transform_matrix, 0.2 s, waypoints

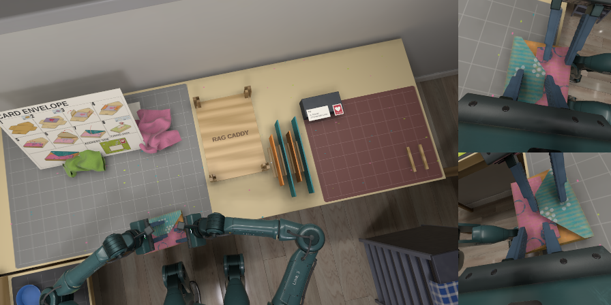R 368 34 834, -12 71 -70, 99 7 -10, 30. L 396 91 837, 11 -57 -82, -99 -10 -6, 40. Base. Camera 440 -162 2092, 16 -2 -99, -15 -99 0
right matrix: 0.021 0.993 -0.117 0.368 0.706 0.068 0.705 0.034 0.708 -0.097 -0.699 0.834; gripper: 0.030
left matrix: 0.051 -0.993 0.106 0.396 -0.818 -0.102 -0.566 0.091 0.573 -0.058 -0.818 0.837; gripper: 0.040
base: 0.000 0.000 0.000

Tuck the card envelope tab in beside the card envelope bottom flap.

right matrix: 0.027 0.992 -0.123 0.366 0.713 0.067 0.698 0.034 0.701 -0.107 -0.705 0.829
left matrix: 0.081 -0.995 0.063 0.396 -0.818 -0.102 -0.566 0.092 0.570 -0.005 -0.822 0.832
